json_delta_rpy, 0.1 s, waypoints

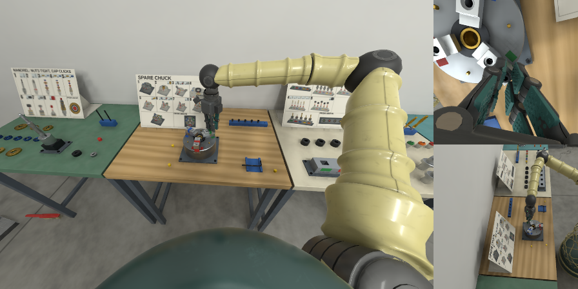R 679 -145 990, 1 0 -100, 61 -79 1, 11. Base. Head -15 45. Camera 129 -22 1425, 68 -18 -71, -26 -97 0

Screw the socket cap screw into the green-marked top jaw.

{"arm": {"position": {"x": -0.1, "y": 0.2, "z": -1.0}, "rotation": {"roll": -0.3, "pitch": 0.4, "yaw": 37.2}, "grip": 0.09}, "base": {"forward": -0.2, "left": 0.0, "turn_left": 0.0}, "head": {"pan": 1.0, "tilt": -0.4}}
